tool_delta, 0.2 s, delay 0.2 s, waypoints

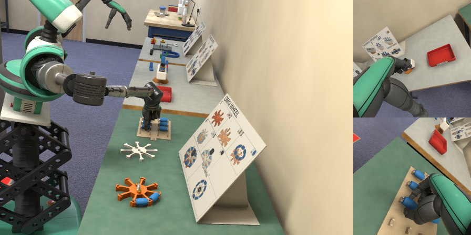R -50 641 1427, 0 100 0, -1 0 100, 10, tips 15 29 124, 15 63 126, 7 43 74, -10 41 65, -21 39 59. L -268 315 1911, 0 100 0, -94 0 -33, 96, tips 15 12 123, 21 -106 124, 4 -106 125, -13 -107 122, -28 -104 102. Base. Camera 663, 5 38 92, 99 -13 0

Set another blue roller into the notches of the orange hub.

R500499486500500501490t501514496i502486495m500500498r500500497l500500497 L500500500 B500500500
